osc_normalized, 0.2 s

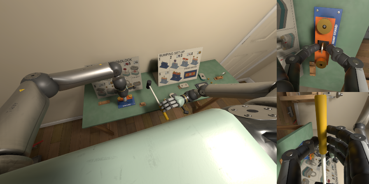R 288 -236 1032, -11 99 -9, -4 9 100, 12, tips 0 -16 145, 23 14 146, 0 14 146, -23 13 146. L 481 -16 959, 10 -3 -99, -99 4 -11, 13, tips 0 16 145, 23 -101 131, 0 -14 147, -23 -102 129. Base. Head -16 58. Camera 120 -22 1600, 50 -15 -85, -28 -96 0

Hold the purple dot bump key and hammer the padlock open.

[0.000, 0.000, 0.000, 0.000, 0.000, 0.000, 1.00, 0.000, 0.000, 0.000, 0.000, 0.000, 0.000, 0.000, 0.000, 0.000, 0.000, 0.000, 0.000, 0.000, 0.000, 0.000, 0.000, 0.000, 0.000, 0.82, 0.000, -0.007, 0.000, 0.000, 0.000, 0.000, 0.000, 0.009, 0.001, 0.000, 0.000, 0.000, 0.000, 0.000, 0.000, 0.000, 0.000]
